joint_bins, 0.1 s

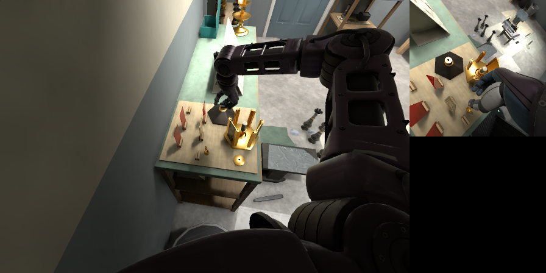R joints 100 46 -117 93 85 -73 150, 541 -222 259, 20 46 -86, -11 -86 -49, 16, tips 13 25 105, 20 53 105, 5 54 105, -8 34 55, -18 33 50. Torso joints 810. Base. Head -18 56. Camera 123 -27 719, 53 -17 -83, -31 -95 0

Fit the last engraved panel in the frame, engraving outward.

127 127 128 125 129 129 126 49 128 128 128 128 128 128 128 128 128 128 128 128 128 128 128 128 129 125 132 128 128
